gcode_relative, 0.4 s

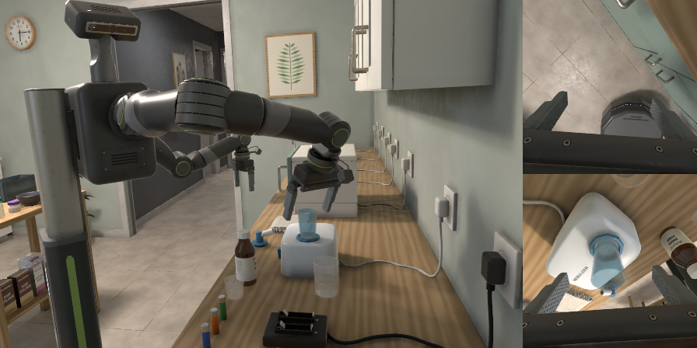R 362 -532 159, -2 38 -93, -100 1 3, 110. L 641 233 49, 0 0 -100, 0 -100 0, 110. Camera -233 -1252 432, 54 82 -19, 83 -55 -5

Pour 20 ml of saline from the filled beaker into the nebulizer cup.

T1 G91 G1 X-23.6 Y-79.9 Z-34.1 A7.5 B-0.8 C-11.3 S110.0
T2 G91 G1 X0.0 Y-0.1 Z0.0
